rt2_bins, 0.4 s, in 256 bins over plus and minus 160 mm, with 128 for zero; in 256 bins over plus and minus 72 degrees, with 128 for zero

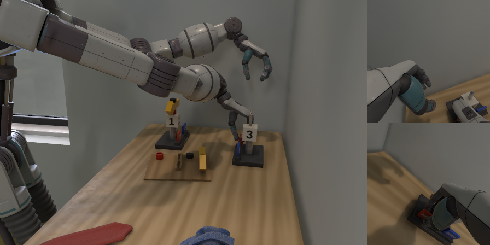R 824 151 66, -4 -17 -98, 92 -39 3, 8, tips 21 43 153, 34 72 155, 9 72 154. L 915 254 308, -14 -34 -93, -92 38 0, 41, tips 21 -28 153, 30 -88 154, 6 -89 154. Base. Camera 337 -1180 549, 17 94 -29, 98 -18 0

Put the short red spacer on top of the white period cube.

0 118 136 184 129 128 133 172 129 117 128 128 140 128 128 140 128 128 128 128 128 128 128 168 128 128 128 128 128 128 128 128 128 128 128 128
